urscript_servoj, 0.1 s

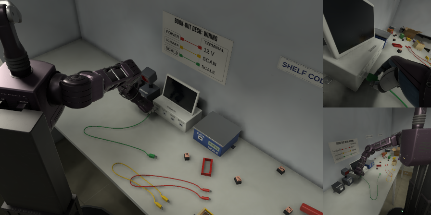R joints 73 22 -139 58 -107 72 9, 509 -327 46, 34 -27 -90, -55 -84 4, 5, tips 13 27 104, 13 51 105, 6 38 53, -9 36 47, -18 35 43. Torso joints 849. Base. Camera -633 -558 1139, 73 12 -68, 17 -99 1
servoj([1.2817, 0.3773, -2.4322, 1.0206, -1.8685, 1.2555, 0.1507])
rq_move(239)
set_thumb([0.013, 0.027, 0.104])
set_index([0.013, 0.051, 0.105])
set_middle([0.006, 0.038, 0.053])
set_ring([-0.009, 0.036, 0.047])
set_little([-0.018, 0.035, 0.043])
set_torso([0.849])
set_base([0.000, 0.000, 0.0000])

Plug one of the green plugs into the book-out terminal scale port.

servoj([1.2800, 0.3755, -2.4315, 1.0131, -1.8680, 1.2543, 0.1465])
rq_move(255)
set_thumb([0.016, 0.047, 0.096])
set_index([0.017, 0.031, 0.096])
